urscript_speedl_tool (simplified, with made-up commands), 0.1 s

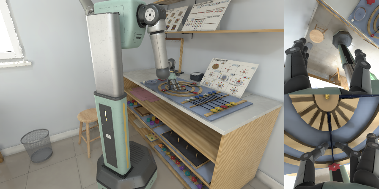R 263 476 1291, 5 99 -11, 49 -12 -87, 16, tips 0 -17 145, 23 93 137, 0 17 146, -23 92 138. L -225 -7 1562, 0 100 0, 85 0 -53, 126, tips 0 76 145, 23 -74 147, 0 -74 147, -23 -74 147. Base. Camera 1308, -1 38 92, 100 2 0

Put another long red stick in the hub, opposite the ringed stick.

right: speedl(in_tool([0.000, 0.008, -0.048, 0.00, 0.00, 0.00]), a=5)
right: rq_move(222)
right: set_thumb([0.000, 0.000, 0.000])
right: set_index([0.000, 0.016, -0.010])
right: set_middle([0.000, 0.000, 0.000])
right: set_ring([0.000, 0.007, -0.010])
left: speedl(in_tool([0.000, 0.000, 0.000, 0.00, 0.00, 0.00]), a=5)
left: rq_move(0)
left: set_thumb([0.000, 0.000, 0.000])
left: set_index([0.000, 0.000, 0.000])
left: set_middle([0.000, 0.000, 0.000])
left: set_ring([0.000, 0.000, 0.000])
set_base([0.000, 0.000, 0.00])
